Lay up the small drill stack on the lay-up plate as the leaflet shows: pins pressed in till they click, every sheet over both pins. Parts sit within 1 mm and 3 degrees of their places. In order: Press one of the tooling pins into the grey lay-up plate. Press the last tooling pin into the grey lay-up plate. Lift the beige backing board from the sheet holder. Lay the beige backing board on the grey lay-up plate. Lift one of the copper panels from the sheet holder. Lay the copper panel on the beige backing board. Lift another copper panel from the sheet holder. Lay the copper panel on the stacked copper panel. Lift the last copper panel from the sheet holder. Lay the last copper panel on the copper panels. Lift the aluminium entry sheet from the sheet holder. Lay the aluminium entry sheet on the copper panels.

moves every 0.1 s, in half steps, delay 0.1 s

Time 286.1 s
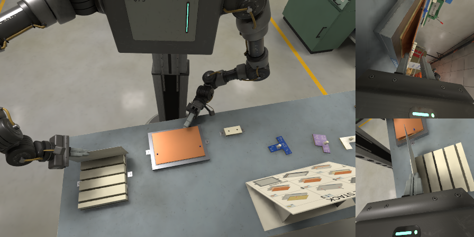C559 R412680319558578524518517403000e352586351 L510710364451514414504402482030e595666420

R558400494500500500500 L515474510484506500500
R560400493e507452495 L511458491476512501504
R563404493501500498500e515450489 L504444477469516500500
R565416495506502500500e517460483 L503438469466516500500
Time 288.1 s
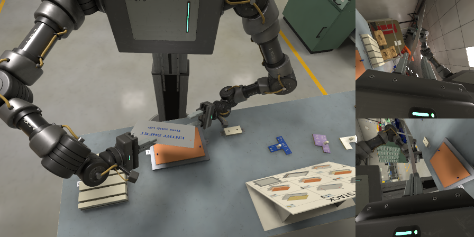C559 R482653320571541557492586449000e391600327 L508671346426461445509414550034e608657388

R502500501501502498500 L466484479500502500500
L480488486
L491496495
hold
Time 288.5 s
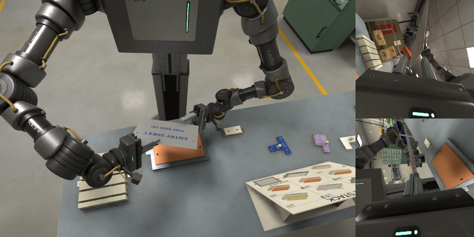C559 R483654320572539557492587451000e390601327 L502668342426461446509414550034e605657385

L500500500
L500500500500500500466
hold
hold
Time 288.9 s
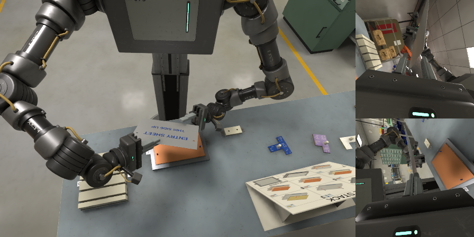C559 R483654320572539557492587451000e390601327 L502668342426461446509414550034e605658385

hold
hold
hold
hold
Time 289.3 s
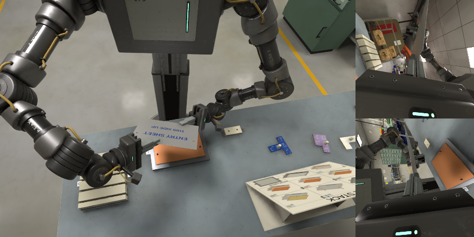C559 R483654320572540557492586451000e390601327 L502668342426461446509414550000e605658385

hold
R500498500500500500526
hold
hold
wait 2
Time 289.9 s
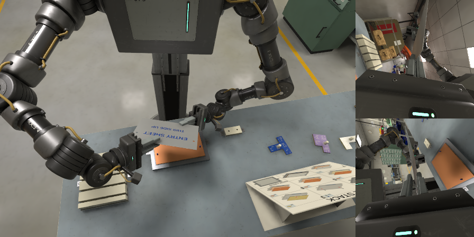C559 R483653320572540557491586450026e390601327 L502668342426461446509414550000e605658385

hold
R497498497
R491496492
R477488483 L502500501500498500500
R465482473 L502506504503498500500
